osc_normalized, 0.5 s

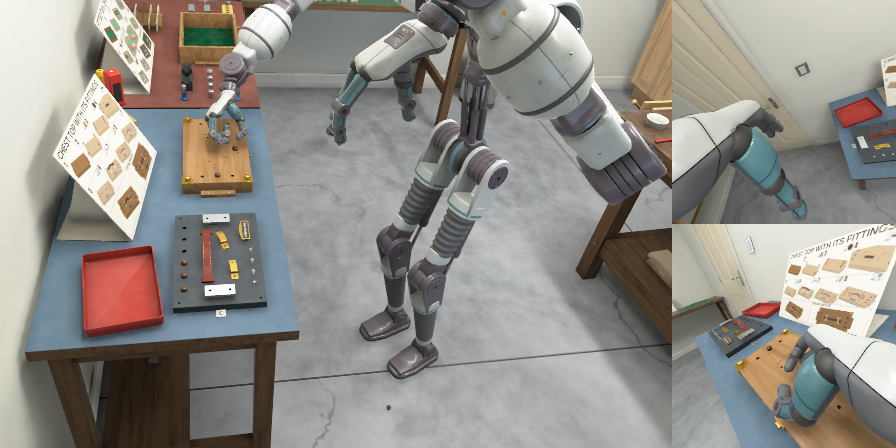R 550 -377 870, -12 70 -71, 98 18 1, 12, tips 24 35 134, 26 82 136, 9 54 92. L 646 427 1415, 0 0 -100, -100 0 0, 119, tips 21 14 152, 30 -130 154, 6 -130 154. Base. Camera 1181 1109 1906, -45 -63 -64, -86 51 10

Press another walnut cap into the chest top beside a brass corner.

[0.002, 0.000, -0.011, 0.000, 0.000, 0.000, 0.79, 0.000, 0.000, 0.000, 0.000, 0.000, 0.000, 0.000, 0.000, 0.000, 0.000, 0.000, 0.000, 0.000, 0.000, 0.000, -1.00, 0.000, 0.000, 0.000, 0.000, 0.000, 0.000, 0.000, 0.000, 0.000, 0.000, 0.000, 0.000]
